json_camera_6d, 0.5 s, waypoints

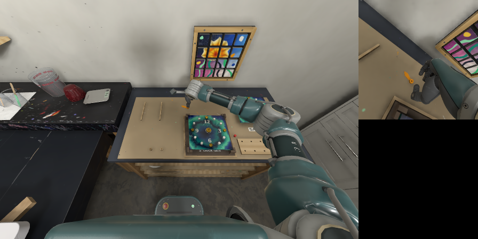R 53 -106 769, -1 59 81, -2 -81 59, 16, tips 17 25 106, 17 69 107, 6 43 74, -10 40 66, -21 39 60. Base. Head 0 54. Camera 1442, 0 -59 -81
{"arm": {"position": [0.053, -0.106, 0.769], "rotation": [-1.000, 0.017, -0.019, -0.025, -0.809, 0.587], "gripper": 0.016, "thumb": [0.017, 0.025, 0.106], "index": [0.017, 0.069, 0.107], "middle": [0.006, 0.043, 0.074], "ring": [-0.010, 0.040, 0.066], "little": [-0.021, 0.039, 0.060]}, "base": [0.000, 0.000, 0.000], "head": [0.002, 0.942]}

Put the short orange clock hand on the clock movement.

{"arm": {"position": [0.063, -0.094, 0.818], "rotation": [-1.000, 0.010, -0.017, -0.017, -0.810, 0.587], "gripper": 0.016, "thumb": [0.017, 0.025, 0.106], "index": [0.017, 0.069, 0.108], "middle": [0.006, 0.043, 0.075], "ring": [-0.010, 0.040, 0.067], "little": [-0.021, 0.039, 0.059]}, "base": [0.000, 0.000, 0.000], "head": [0.001, 0.941]}
